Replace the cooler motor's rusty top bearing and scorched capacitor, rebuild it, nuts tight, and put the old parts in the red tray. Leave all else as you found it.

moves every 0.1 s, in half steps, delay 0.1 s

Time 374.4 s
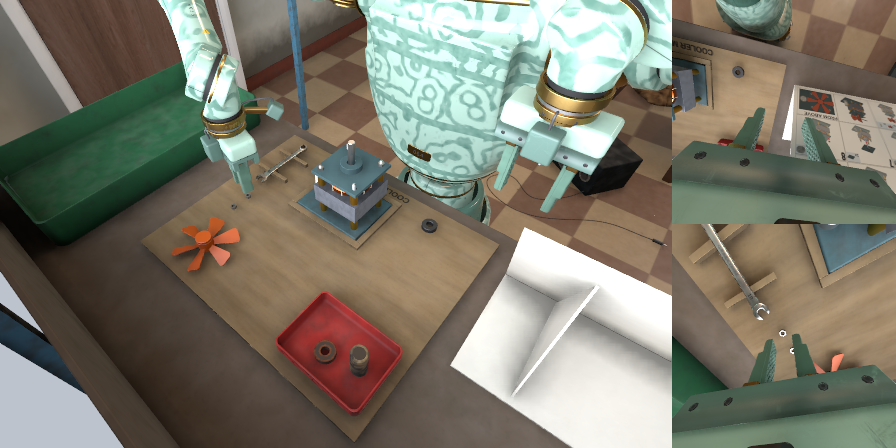C550 R452629383500600500556500417024e432553449 L559595338500600500575500434052e629543321

R500498500500500500500
hold
hold
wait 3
R502498500
hold
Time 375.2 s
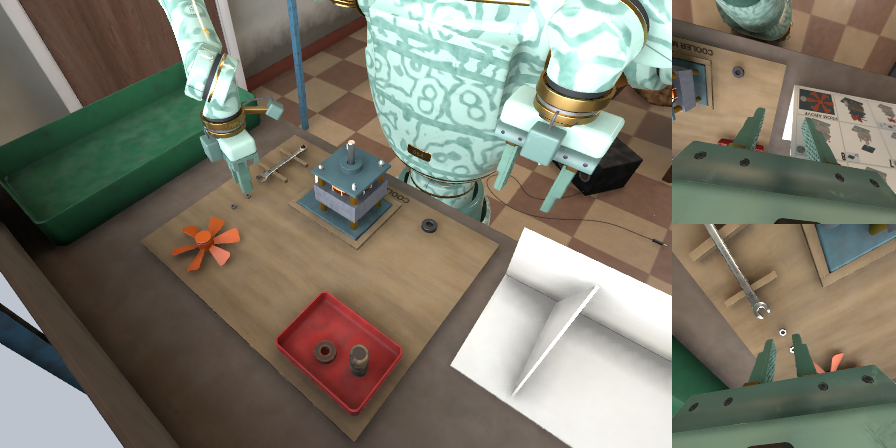C550 R452629383500600500556500417024e432553449 L559595338500600500575500434052e629543321

hold
hold
R500516502
R501534504
R501540504
R503534504
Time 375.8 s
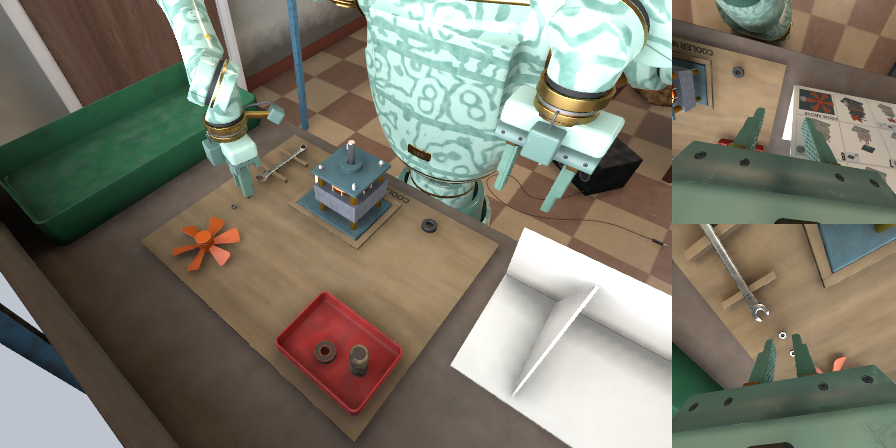C550 R452634383500600500556500417024e432556448 L559595338500600501575500434052e629543321

R502518502
hold
hold
hold
R500500500500500500476
hold
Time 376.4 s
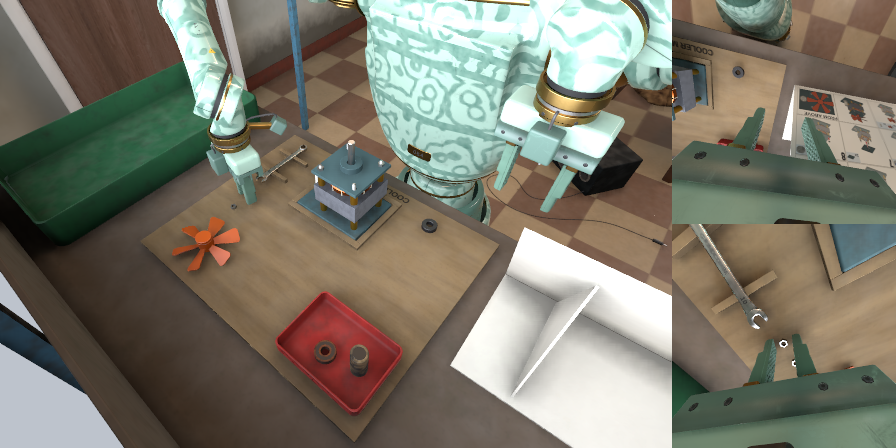C550 R453637383500600500556500417024e432557448 L559595338500600500575500434052e629543321

hold
hold
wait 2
R502476502
R506452499
R523438492500496500500
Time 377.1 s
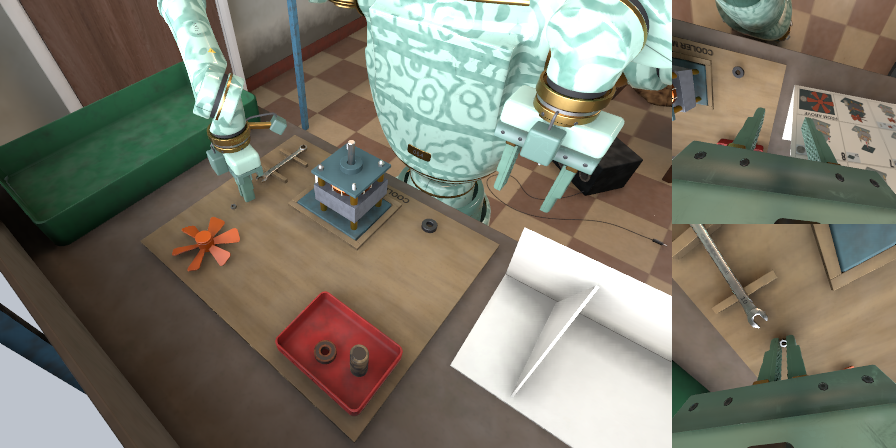C550 R453633383500600500556500417009e432555448 L559595338500600501575500434052e629543321

R545436481500492500500
R566432470500488500500
R581428465500486500500
R590428461500484500500
R594432458500484500500
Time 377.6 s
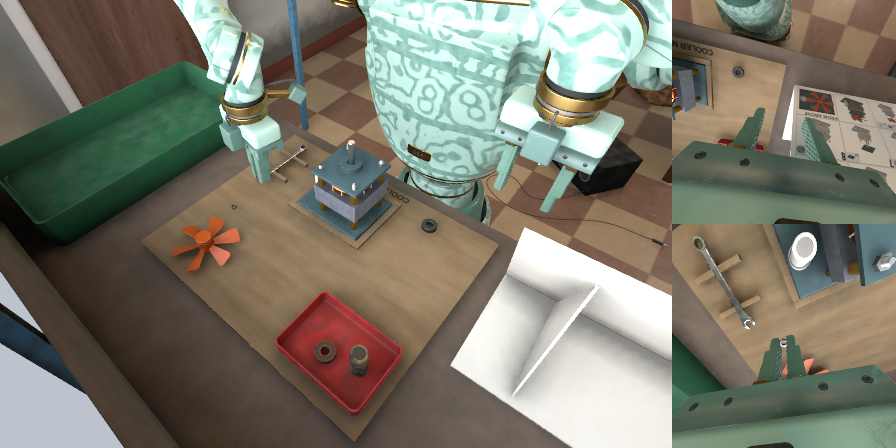C550 R468616376499600500563500423009e438544438 L559595338500600500575500434052e629543321

R598442456502484498500
R601452453500484498500
R601464455500484500500
R596474458500486500500
R575482468500490498500
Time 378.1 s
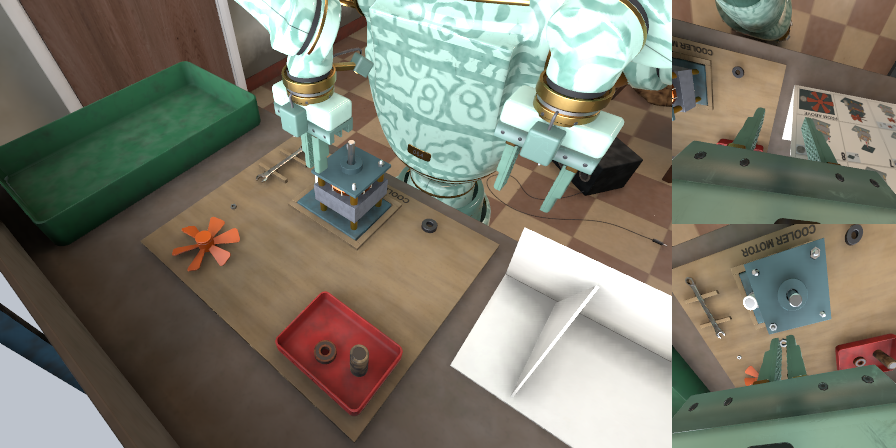C550 R494603364499600501574501433009e454537419 L559595338500600500575500434052e629543321

R551488476498492498500
R524494489
hold
hold
hold
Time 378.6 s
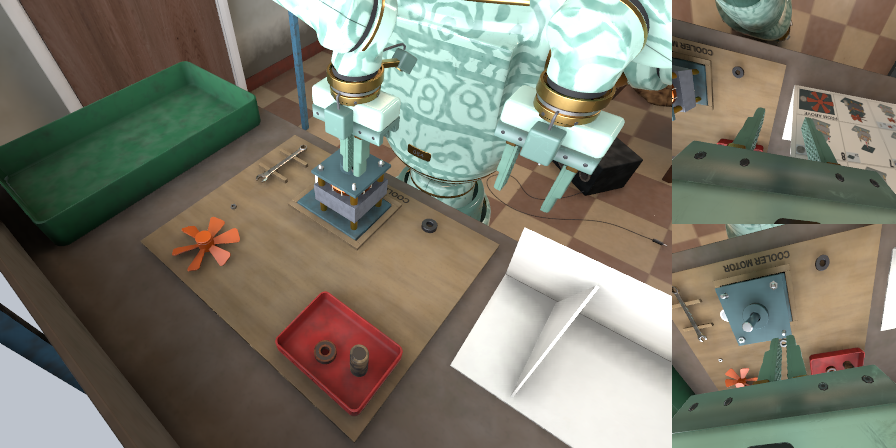C550 R504601359500600500577500437009e458537415 L559595338500600500575500434052e629543321

hold
hold
R498500500
hold
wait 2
R500512502
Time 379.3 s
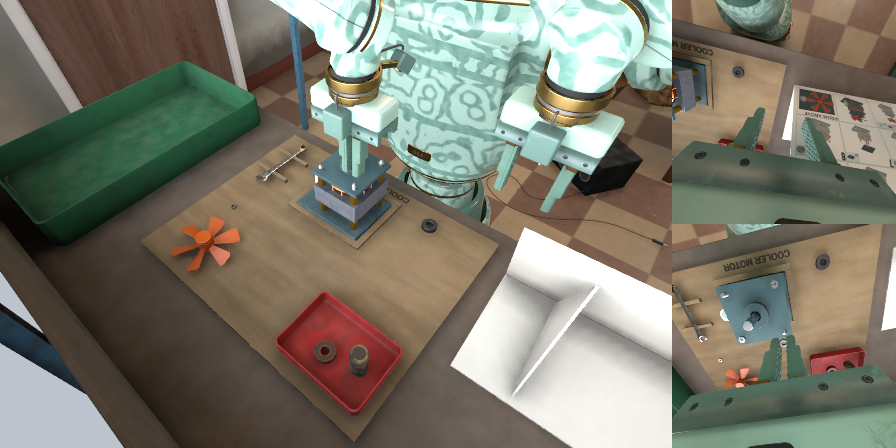C550 R503601359500600500577500436009e458537415 L559595338500600501575500434052e629543321

R500524500
R500528500
R500526500
R500516502
hold
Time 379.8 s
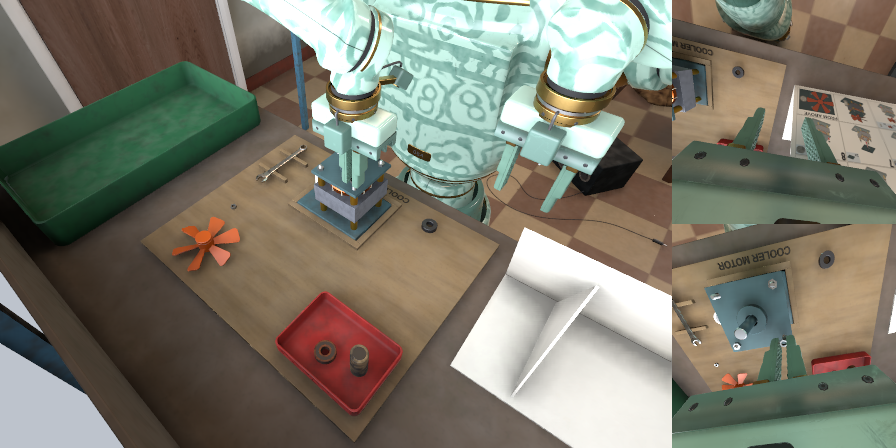C550 R503608359500600500577500437009e457540414 L559595338500600501575500434052e629543321

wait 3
R502500500
R502504500
R500506500
R500506500
R500506500
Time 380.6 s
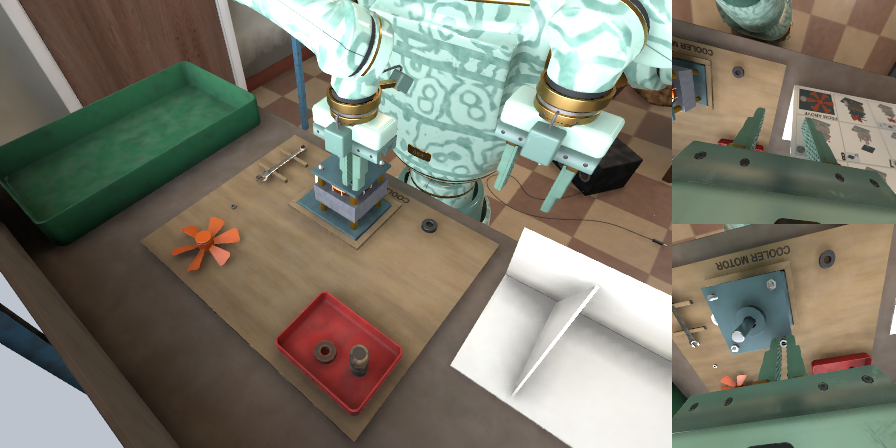C550 R503609359500600500577500436009e457541413 L559595338500600501575500434052e629543321

R500508502
R500508502
hold
R500500500
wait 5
R500500500500548500500
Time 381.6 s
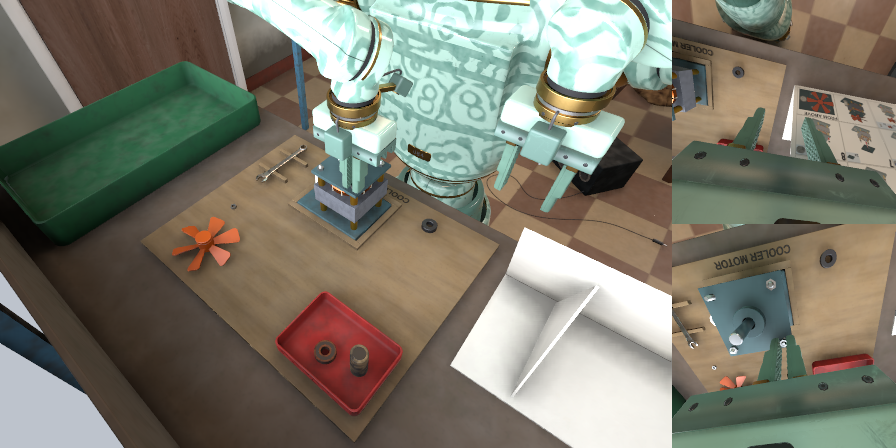C550 R503609359500600500577500436009e457541413 L559595338500600500575500434052e629543321

R500500500500596500500
R500500500500616500500
R500500500500616500500
R500500500500616500500
R502500498498618500500
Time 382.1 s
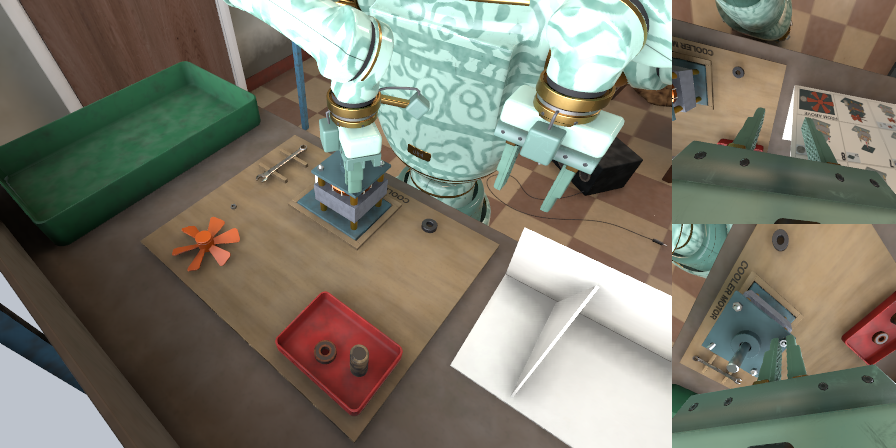C550 R503610359500600501500501400009e457543413 L559595338500600500575500434052e629543321

R502500498498618500500
R502500498498618498500
R500500498498618498500
R499500496498616500500
R499500496498616500500
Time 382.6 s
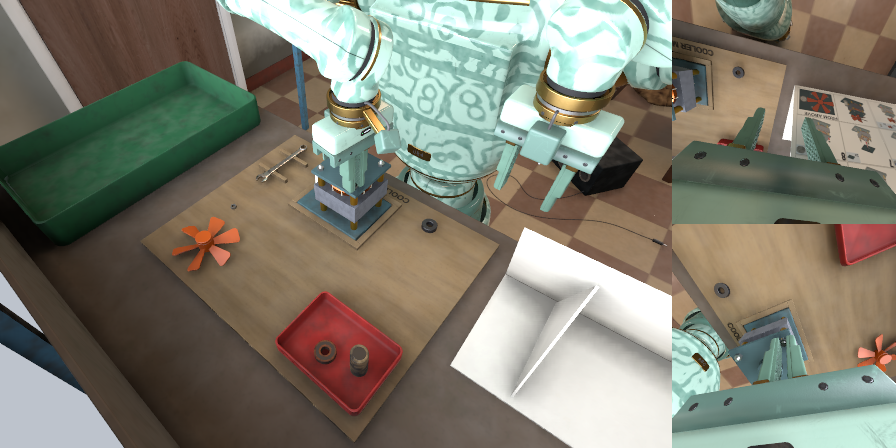C550 R504610360500600501411500454009e455546413 L559595338500600500575500434052e629543321

R499500496498618500500e495520497
R499500496498618500500
R499500496498618500500
R497500496498618500500
R497500496498618500500
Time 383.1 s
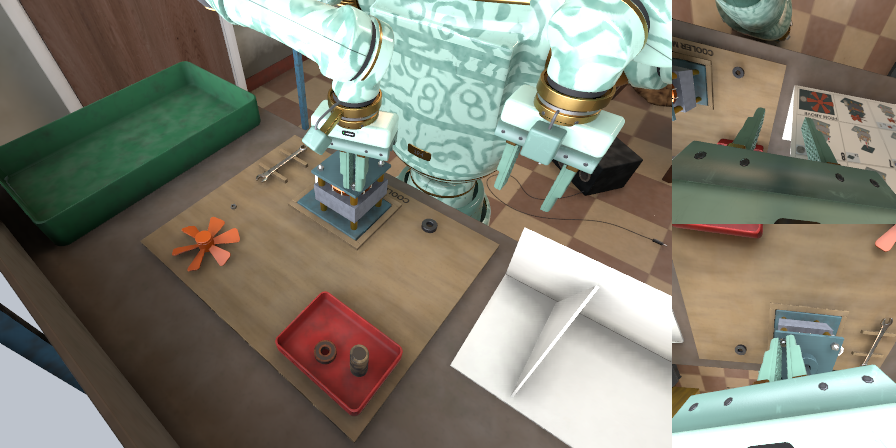C550 R504610360500600501418500557009e454551412 L559595338500600500575500434052e629543321

R497500496500616500500
R497500496500616500500
R495500497498618500500
R495500497498618500500
R496500499500618500500
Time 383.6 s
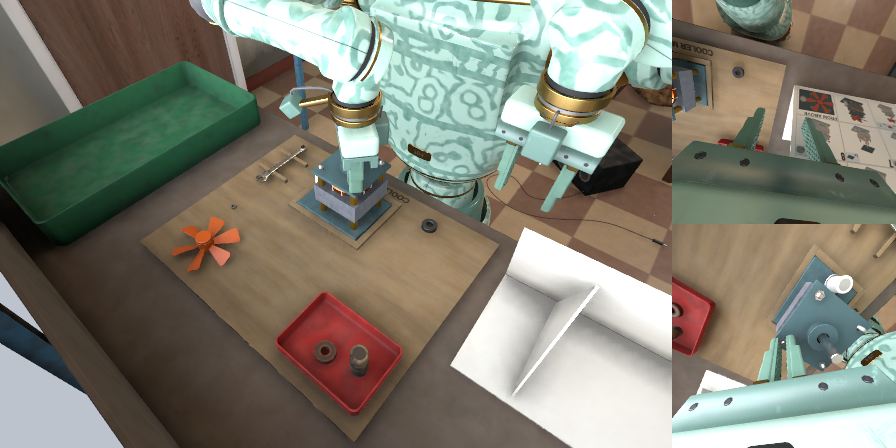C550 R504610359501600500523500597009e453556411 L559595338500600500575500434052e629543321

R496500499500618500500e497530496
R496500499500618502500
R496500501500610502500
R496500501500570500500
hold
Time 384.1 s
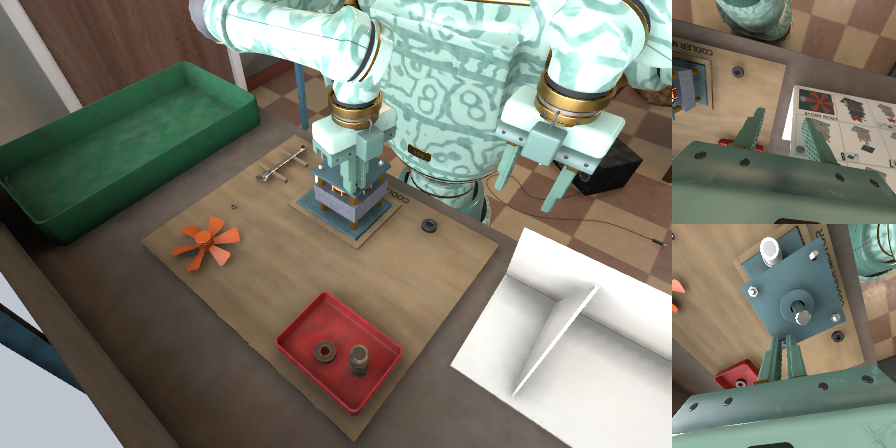C550 R504610359500600500591500541009e453562410 L559595338500600500575500434052e629543321

hold
hold
R500500500500500500500
hold
hold
hold
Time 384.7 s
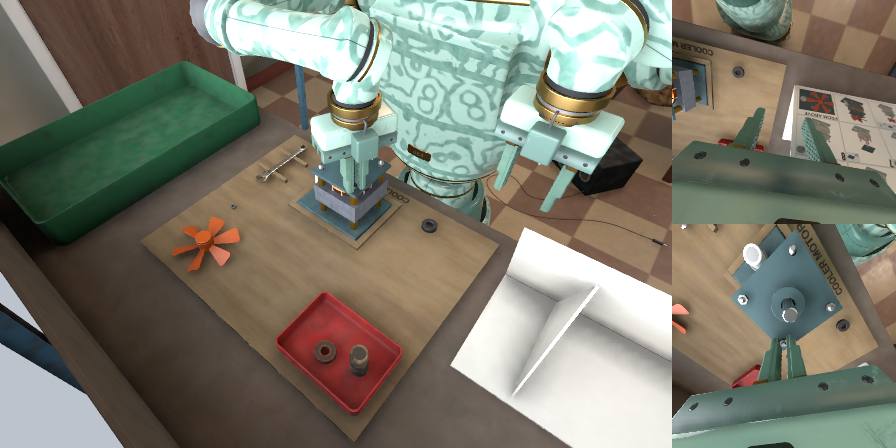C550 R504610359500600500593500537009e453562410 L559595338500600500575500434052e629543321

R500500500500500500500
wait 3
R500500500500500500510
R500500500500500500509
hold
hold
R500498502500488500500
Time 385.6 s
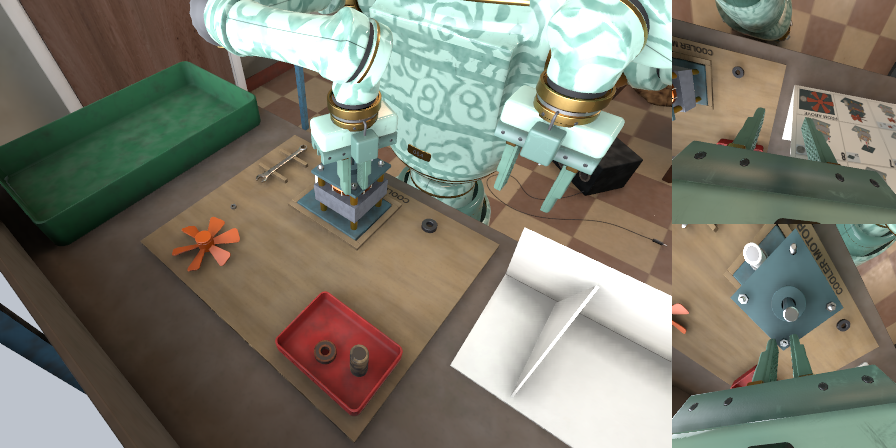C550 R504610359500600500593500537018e453562410 L559595338500600501575500434052e629543321

R500498502500446500500
R498498502498404500500
R498500502498386500500
R500500500500382502500
R500498500500382502500
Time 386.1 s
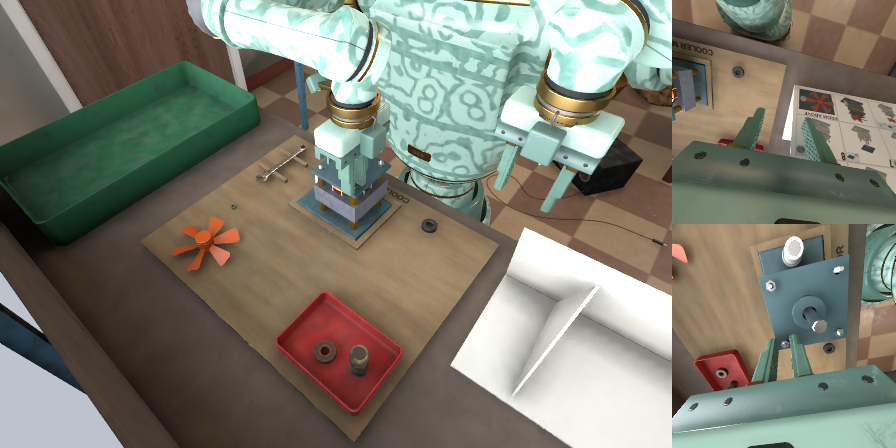C550 R503610359500600500538500593018e453557411 L559595338500600500575500434052e629543321

R500498500500382500500
R500498502500382500500
R500500502500384500500
R502498502500382500500
R500498500500382500500
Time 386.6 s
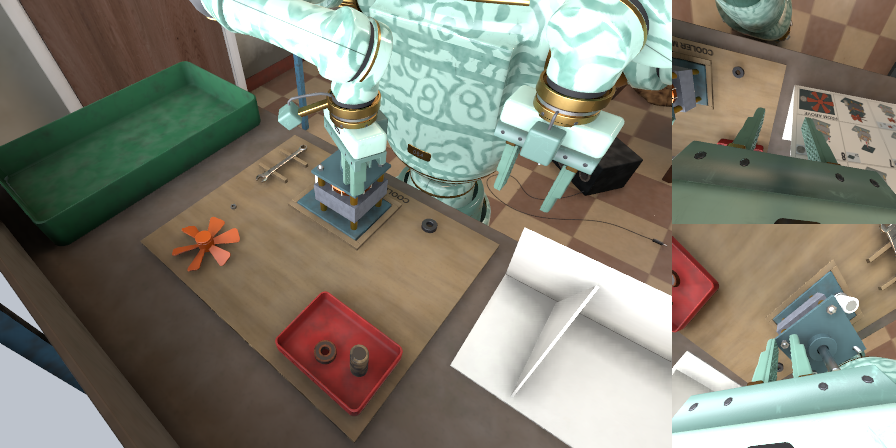C550 R503610359500600500444500583018e454551412 L559595338500600501575500434052e629543321

R500498500500382500500
R500500502500382500500
R500500502498384500500
R500498502500382500500
R500498500500382500500
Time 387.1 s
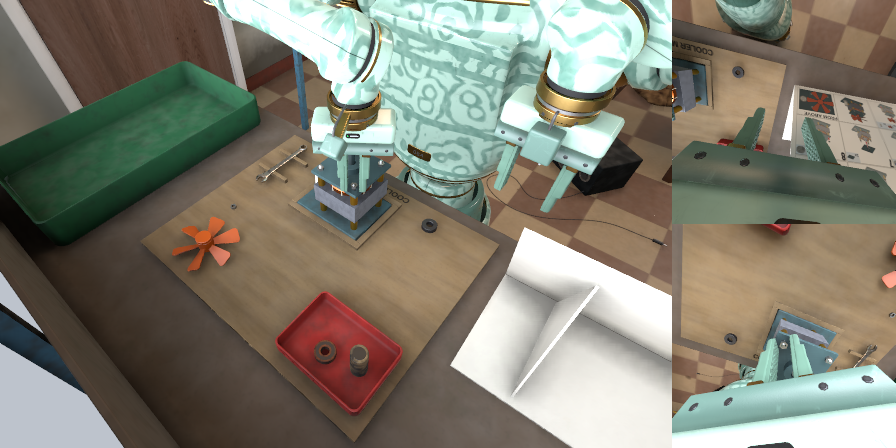C550 R504610359500600500401500489018e455546412 L559595338500600501575500434052e629543321

R500500500500382500500
R500500500500382500500
R500498502500382500500
R500498500500384500500
R500498502500384500500
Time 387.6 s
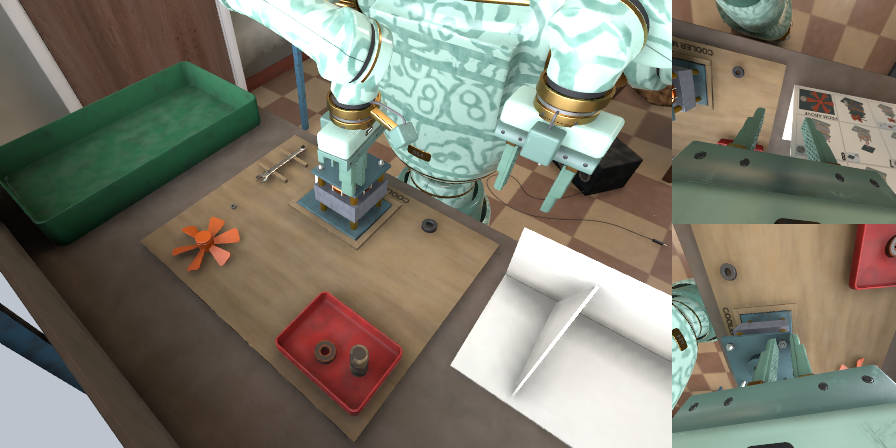C550 R503610359500600500475500403018e457543413 L559595338500600501575500434052e629543321

R500500502500382500500
R500500502500382500500
R502498500500382500500
R502498500500394500500
R500500500500436500500
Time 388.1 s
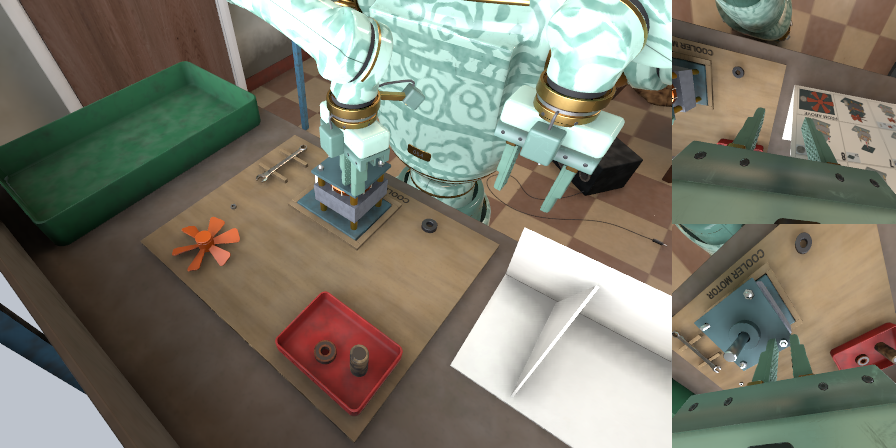C550 R504610359500600500566500425018e457541413 L559595338500600501575500434052e629543321

R500500502500476500500
hold
hold
R500498500500502500482
hold
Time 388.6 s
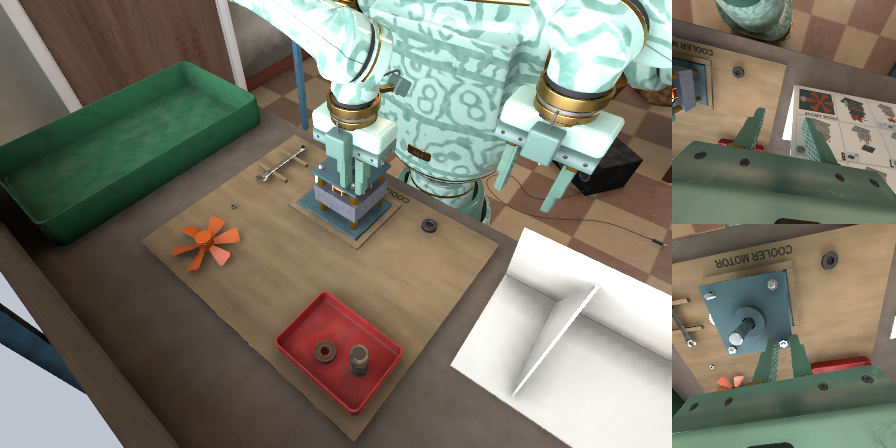C550 R504610359500600500579500439018e457541413 L559595338500600501575500434052e629543321

hold
hold
R500500500500510500500
R500500500500552500500
R500500500500596500500
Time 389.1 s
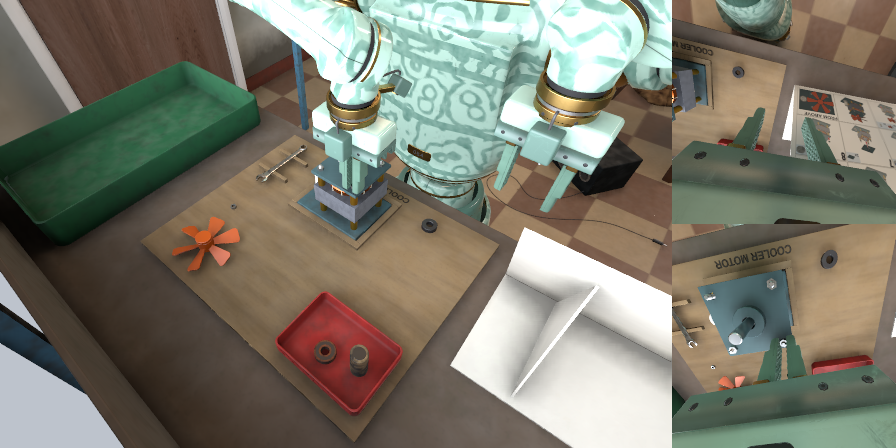C550 R503610359500600500568500426009e457541413 L559595338500600500575500434052e629543321

R500498500500614500500e494514499
R502498500500618500500
R502498500498618500500
R502498500498618500500
R502498498498618500500
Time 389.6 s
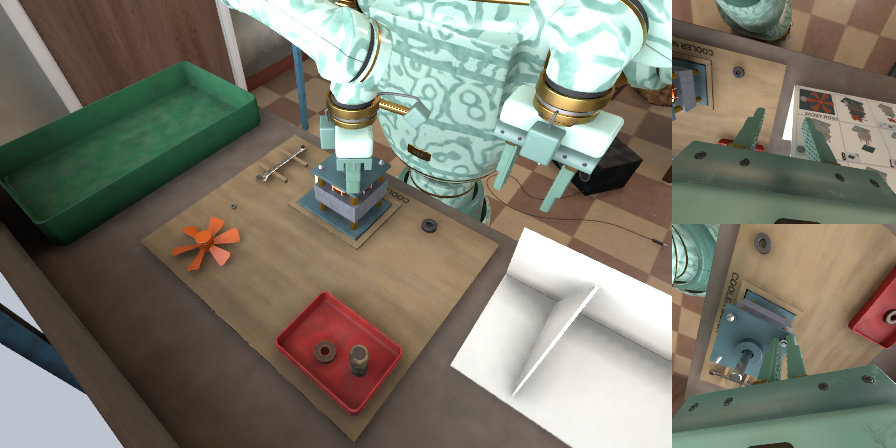C550 R503610359500600500477500403009e456544413 L559595338500600500575500434052e629543321

R502498498498618500500
R501498496498618500500
R501498496498618498500
R501498496498618498500
R499498496498616500500
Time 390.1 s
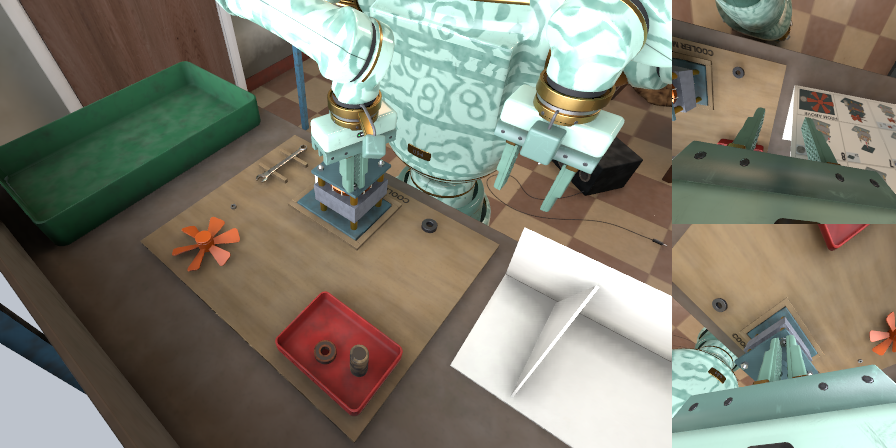C550 R504610360500600501401500486009e455547412 L559595338500600500575500434052e629543321

R499498496498618500500
R499498494498618500500
R497498494498618500500
R497498494498618500500
R497498496498618502500e495524497
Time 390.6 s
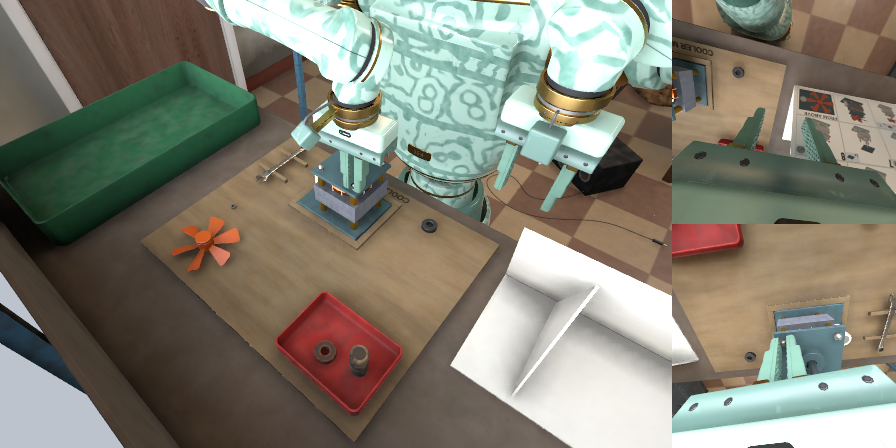C550 R504610360501600501441500581009e454551412 L559595338500600500575500434052e629543321

R495498497498618502500
R495498497498618500500
R495498497498618500500
R496498499500618500500
R496498499500618500500
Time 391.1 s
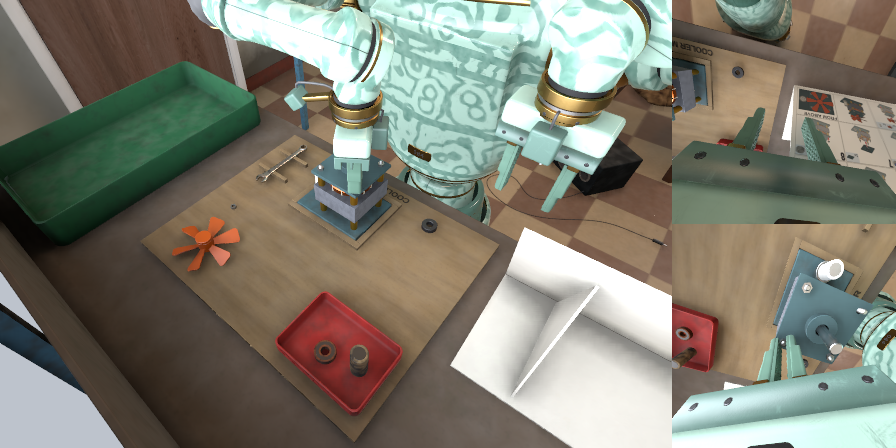C550 R504610359500600500535500594009e454557411 L559595338500600500575500434052e629543321

R496498499500618500500
R496498501500608500500
R496498501500566500500
hold
hold
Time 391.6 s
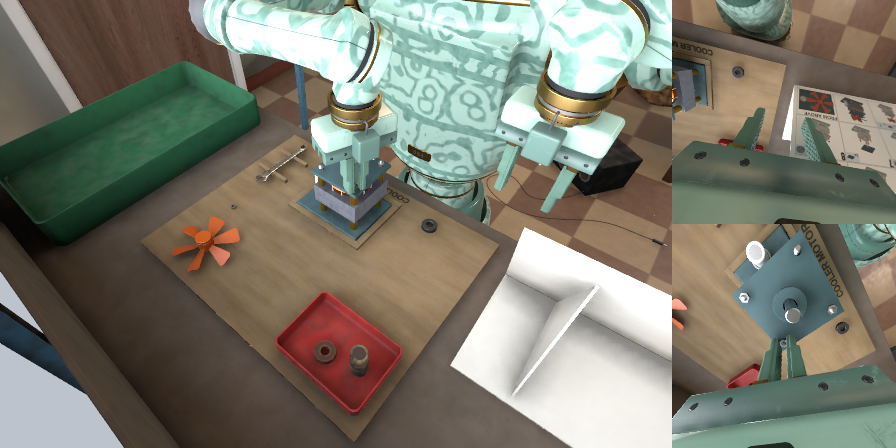C550 R504610359500600500593500537009e453562410 L559595338500600501575500434052e629543321

R500500502500500500500
hold
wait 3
R500500502500500500510
R500500502500500500509
hold
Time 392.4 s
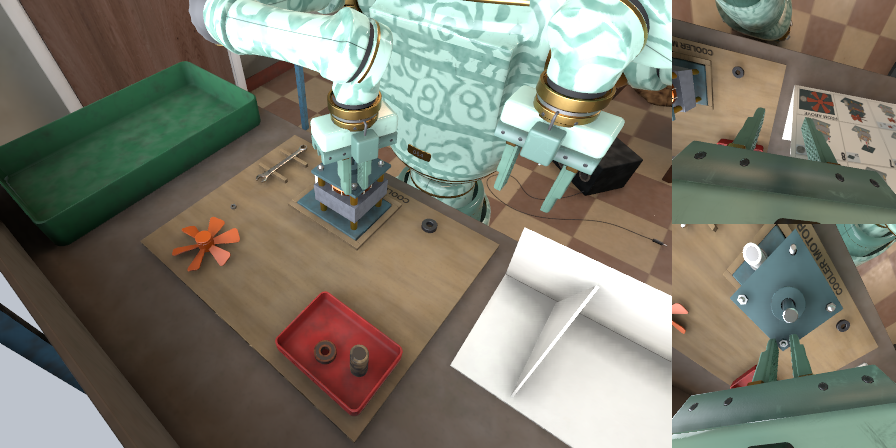C550 R504610359501600500593499537018e453562410 L559595338500600501575500434052e629543321

R500498500
R498498500500478502500
R498496500500432502500
R498496500500396500500
R500498502500384500500
R500500502500382500500
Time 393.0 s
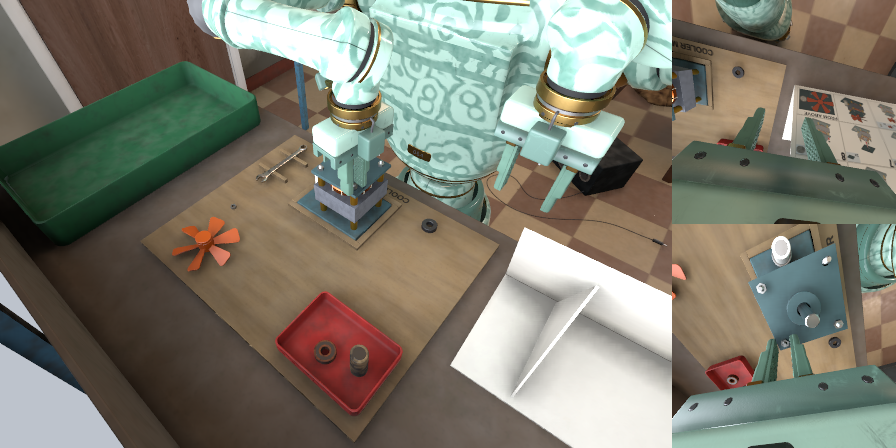C550 R503610359500600500551500586018e453557411 L559595338500600500575500434052e629543321

R500498500500382500500
R500498500500382500500
R500500502498384500500
R502498502498384500500
R500498502500382500500
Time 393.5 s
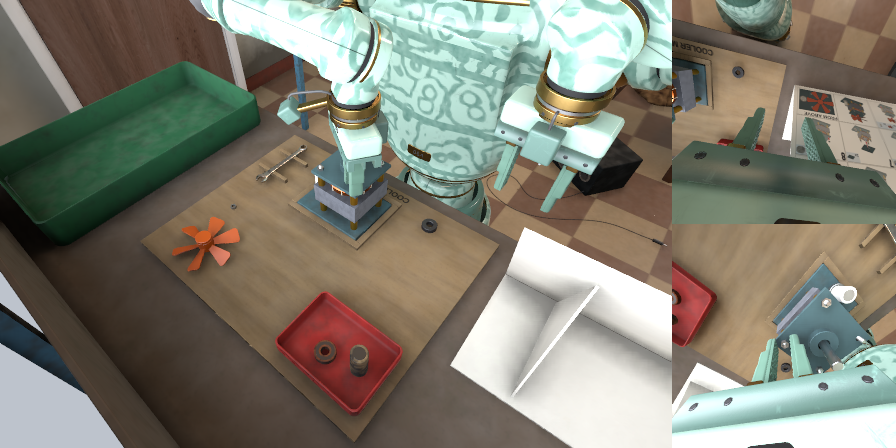C550 R503610359500600500448500585018e454551412 L559595338500600501575500434052e629543321

R500498500500382500500
R500500500500382500500
R500498500500382500500
R500498502500382500500
R500498502500382500500
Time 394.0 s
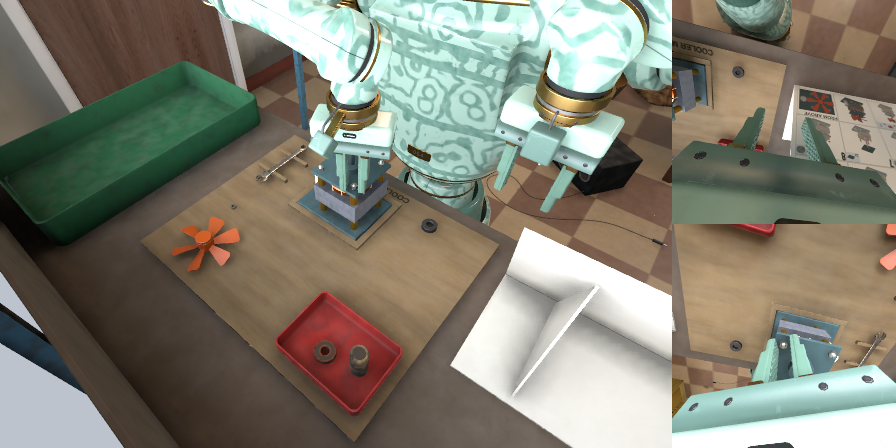C550 R503610359500600500400500493018e455547412 L559595338500600501575500434052e629543321

R500500502500382502500
R500500500500384500500
R502498500500384500500
R500498500500382500500
R500500502500382500500
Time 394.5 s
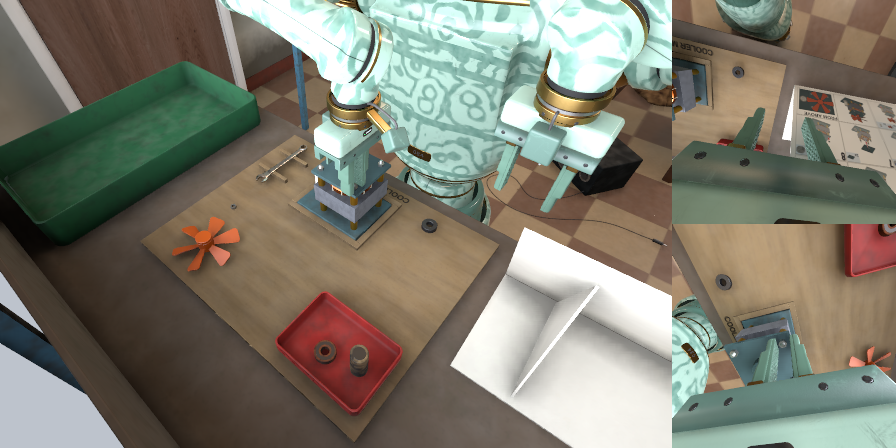C550 R503610359500600500450500413018e457543413 L559595338500600501575500434052e629543321

R500500502500382500500
R500498500500382500500
R500498500500382500500
R500498502500382500500
R500500502500404500500
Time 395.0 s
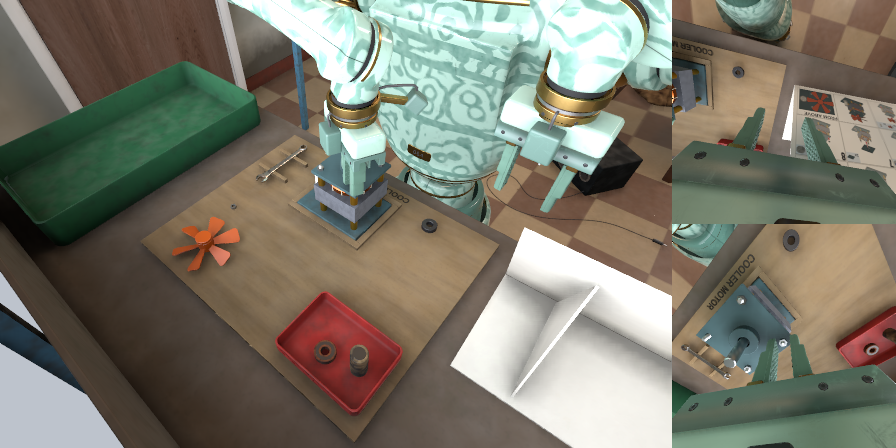C550 R503610359500600500554500416018e457541413 L559595338500600501575500434052e629543321

R500500500500450500500
hold
hold
hold
R500498502500500500482
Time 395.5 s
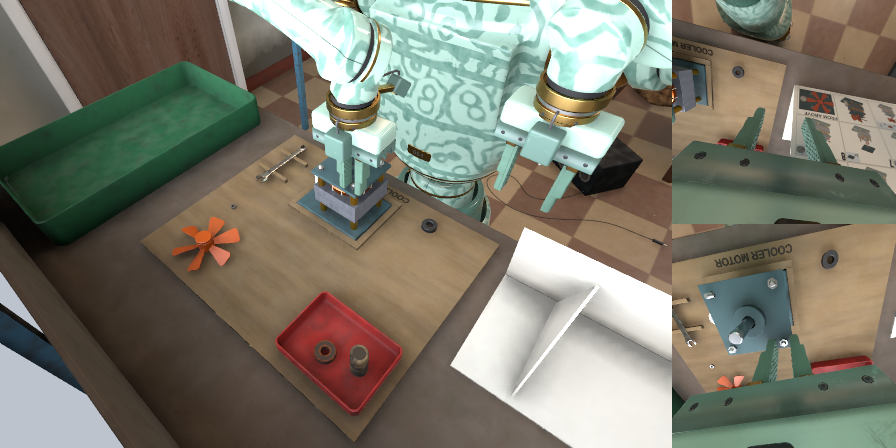C550 R503610359500600500579500438018e458541413 L559595338500600501575500434052e629543321

hold
hold
hold
R500498502500522500500
R500498502500568500500
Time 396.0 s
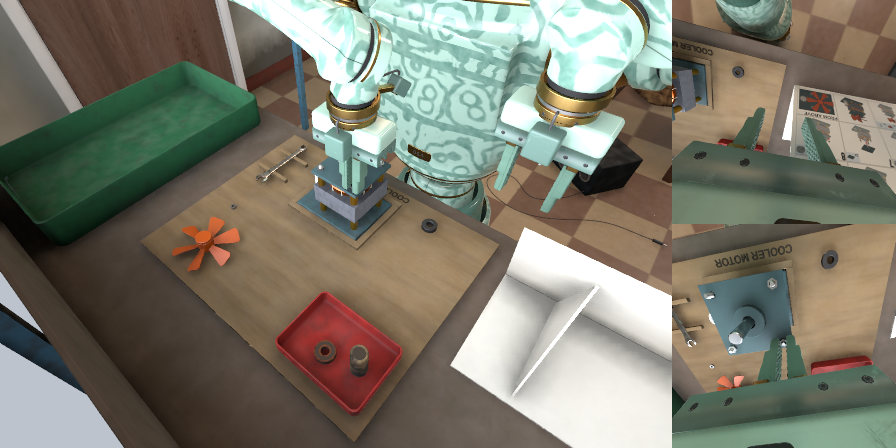C550 R503610359500600500570500429009e457541413 L559595338500600501575500434052e629543321

R500498502500604500500
R502498502500616500500
R502498500500618500500e495516497
R502498500500618500500
R502498500498618498500
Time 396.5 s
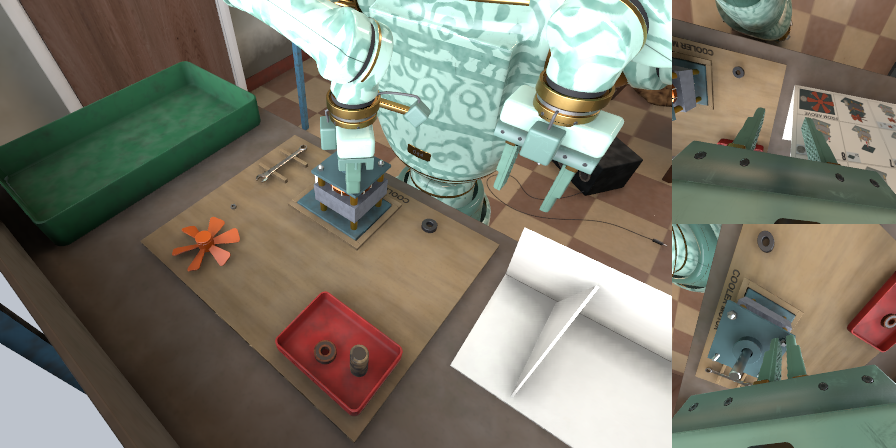C550 R503610359500600501482501402009e457543413 L559595338500600500575500434052e629543321

R502498498498618498500
R502498498498616500500
R501498496498618500500
R501500496498618500500
R501500496498618500500
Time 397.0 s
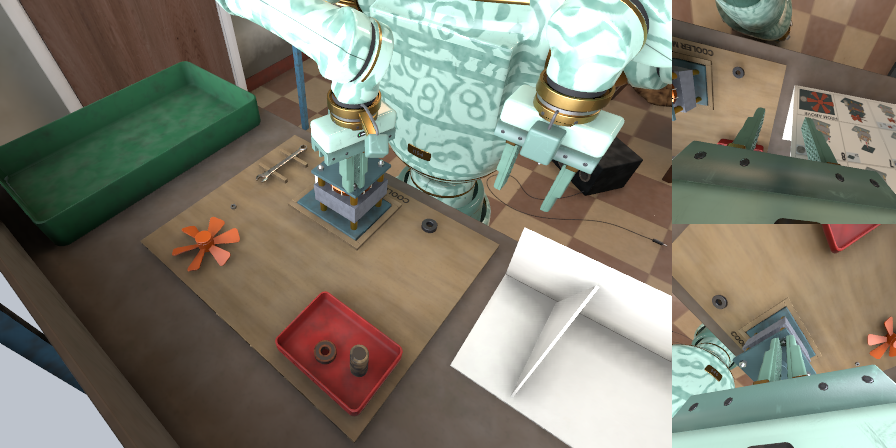C550 R504610360500600501404500471009e456546412 L559595338500600500575500434052e629543321

R499500494498618500500
R499500494498618500500
R497500494498618500500
R497500494496618501500
R497500494496618501500
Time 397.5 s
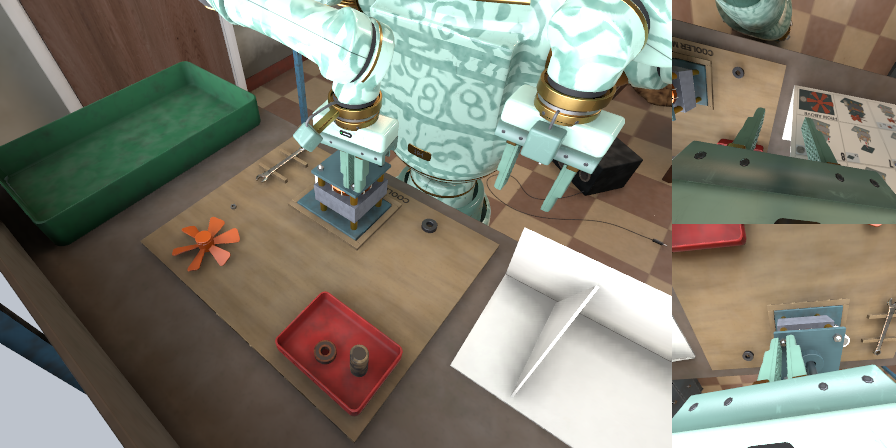C550 R504610360500600501430500571009e455550412 L559595338500600500575500434052e629543321

R495500495498618500500
R495500497498618500500
R495500497498618502500
R495500497500618500500
R496500499500618500500
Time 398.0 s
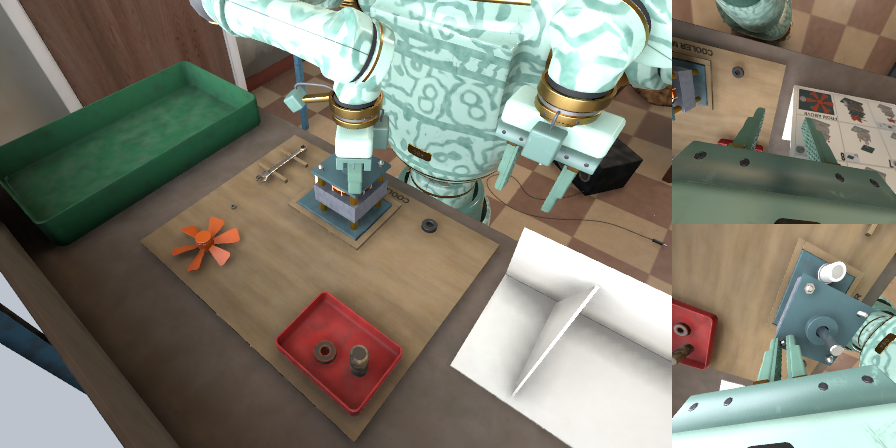C550 R504610359500600500531500595009e454555411 L559595338500600501575500434052e629543321

R494500499500618500500e497526496
R494500501500618500500
R496500501500596502500
R496500501500550502500
R496500503500516500500
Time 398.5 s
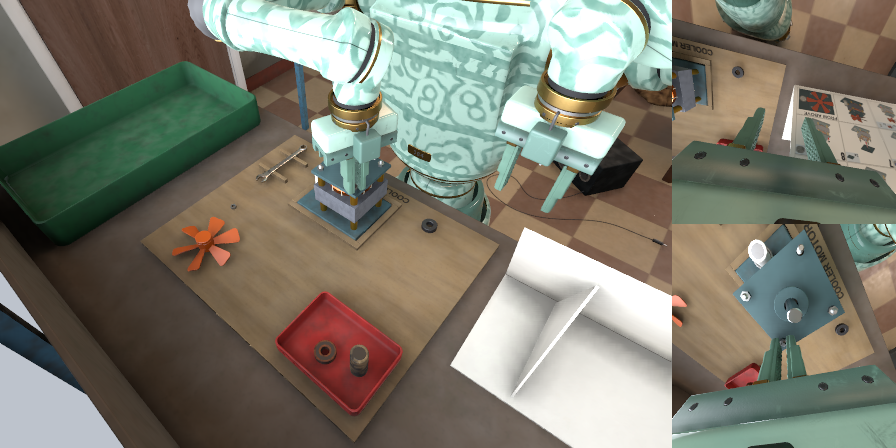C550 R504610359500600500592500538009e453560410 L559595338500600500575500434052e629543321

hold
hold
R500500502
hold
hold
hold
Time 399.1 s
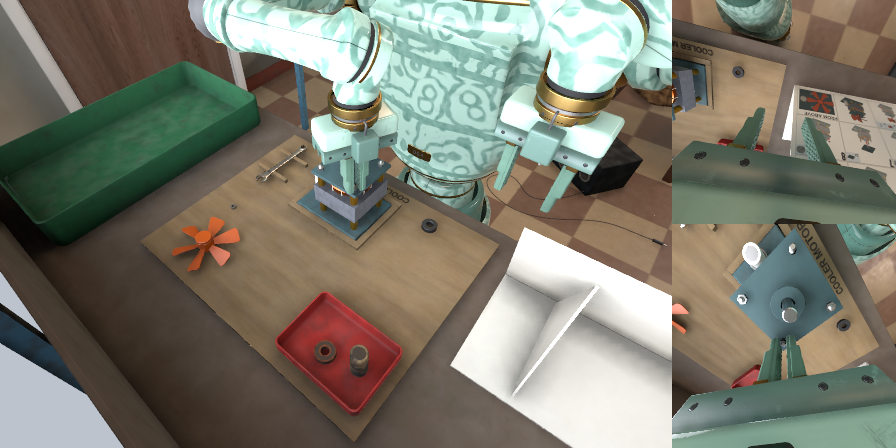C550 R504610359500600500593500537009e453561410 L559595338500600501575500434052e629543321

R498500502500500500510
R498500502500500500509
hold
R502498500
R502498500500484500500
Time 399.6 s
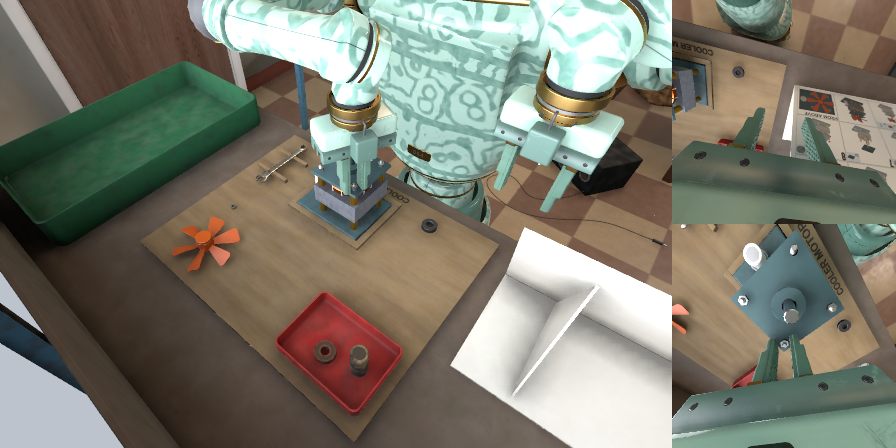C550 R504610359500600500593500537018e453561411 L559595338500600501575500434052e629543321

R498498502500440502500
R496498503500402502500
R498498500500386500500
R500500500500384500500
R502500502500382500500
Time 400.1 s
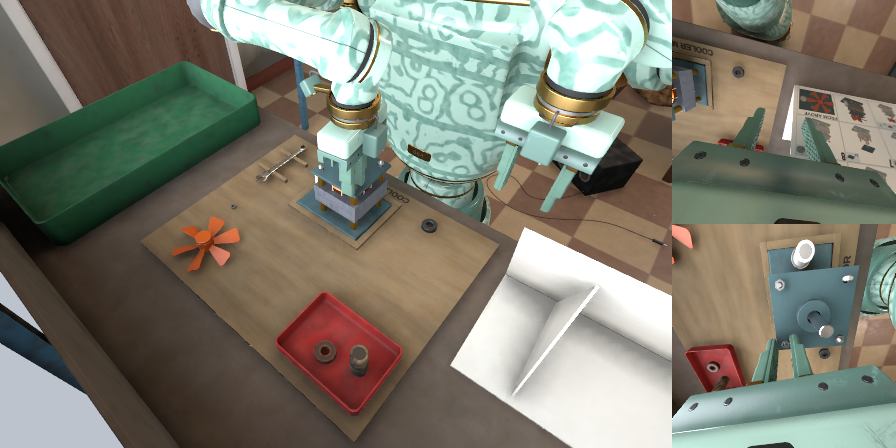C550 R503610359500600500536500593018e454555411 L559595338500600500575500434052e629543321

R502498502500382500500
R500498500500382500500
R500498500500382500500
R500500502500382500500
R500500502500382500500
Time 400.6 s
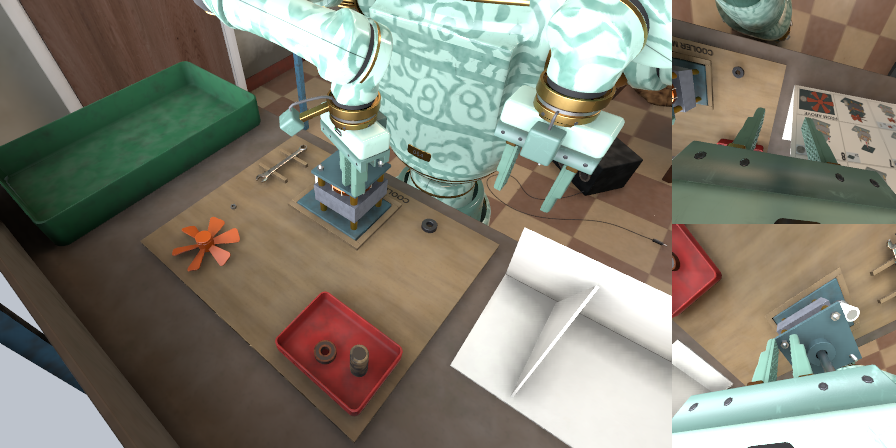C550 R503610359500600500426500567018e455550412 L559595338500600501575500434052e629543321

R500498500500382500500
R500498500498382500500
R500498502498382500500
R500498502500382500500
R500498500500384500500
